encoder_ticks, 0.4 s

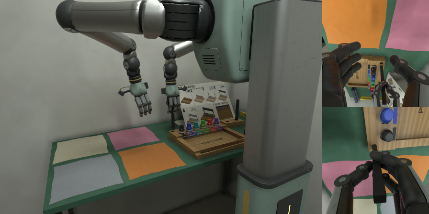R joints 92 2 -111 84 -70 7 -8, 490 35 171, -5 0 -100, -100 1 5, 9, tips 0 -12 145, 23 -1 143, 0 14 148, -23 -1 143. L joints 103 54 -118 119 -62 3 -28, 445 226 213, 0 -17 -98, 100 -2 0, 54, tips 0 37 145, 23 -35 147, 0 -35 146, -23 -35 146. Torso joints 860. Base. Camera -478 554 490, 88 -41 -26, -43 -90 -3
3097,2071,783,3000,1256,2131,1962,9,0,-12,145,23,-1,143,0,14,148,-23,-1,143,3217,2662,707,3404,1340,2078,1730,54,0,37,145,23,-35,147,0,-35,146,-23,-35,146,860,0,0,2048

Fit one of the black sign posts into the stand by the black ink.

3093,2069,781,2996,1259,2128,1961,0,0,-3,142,23,-1,143,0,-4,140,-23,-1,143,3217,2663,707,3404,1340,2078,1730,54,0,37,145,23,-35,146,0,-35,146,-23,-35,146,860,0,0,2048
